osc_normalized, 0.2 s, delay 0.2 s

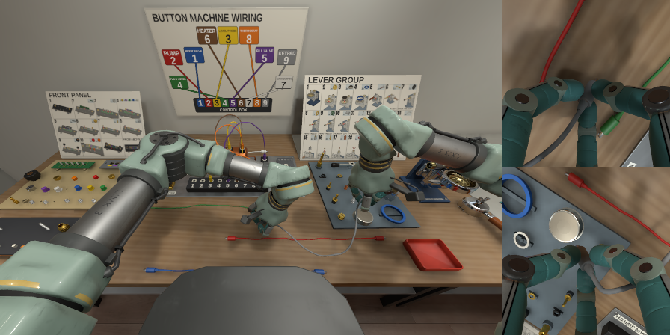R 407 -320 144, 0 -29 -96, 0 96 -29, 10, tips 0 -14 147, 11 6 148, -11 6 147. L 407 -32 37, 14 26 -96, 45 84 29, 9, tips 0 14 144, 10 -5 145, -11 -5 145. Base. Head 0 42. Camera 110 -2 551, 73 0 -68, 0 -100 0

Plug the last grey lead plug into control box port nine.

[0.005, 0.156, 0.066, 0.000, -0.015, 0.000, 1.00, 0.000, 0.000, 0.000, 0.000, 0.000, 0.000, 0.000, 0.000, 0.000, 0.002, 0.200, 0.180, -0.001, -0.017, 0.134, 1.00, 0.000, 0.000, 0.000, -0.007, 0.002, 0.000, 0.000, 0.000, 0.000, 0.000, 0.000, 0.000, 0.000, 0.000]
